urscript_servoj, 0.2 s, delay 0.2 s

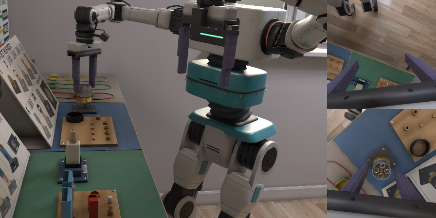R joints 97 73 -96 110 -88 89 -68, 410 -369 946, 0 0 -100, 97 25 0, 70. L joints 117 45 -92 97 112 -104 55, 439 221 1125, 0 0 -100, 0 100 0, 128. Torso joints 372. Base. Camera 1123 788 1323, -67 -68 -32, -73 68 8
servoj([1.6911, 1.2791, -1.6834, 1.9243, -1.5382, 1.5611, -1.1809]) # right
rq_move(116) # right
servoj([2.0472, 0.7853, -1.6084, 1.7006, 1.9508, -1.8192, 0.9590]) # left
rq_move(0) # left
set_torso([0.372])
set_base([0.000, 0.000, 0.0000])

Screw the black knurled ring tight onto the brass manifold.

servoj([1.7273, 1.1773, -1.6275, 1.8536, -1.4890, 1.6355, -1.4337]) # right
